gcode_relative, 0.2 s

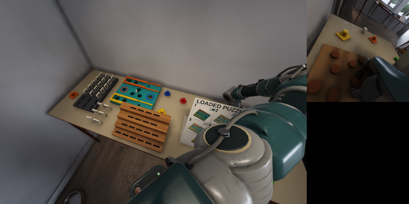R 89 -680 23, 2 -8 -100, -98 -22 -1, 20, tips 15 23 124, 15 72 125, 6 43 74, -10 40 66, -21 39 59. Base. Head -34 54. Camera 110 -48 692, 48 -33 -82, -57 -82 0

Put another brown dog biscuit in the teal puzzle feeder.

G91 G1 X0.0 Y0.0 Z0.0 A0.0 B0.0 C0.0 S13.1
M100 (thumb) 0.1 3.8 0.0
M100 (index) 0.2 -4.0 0.7
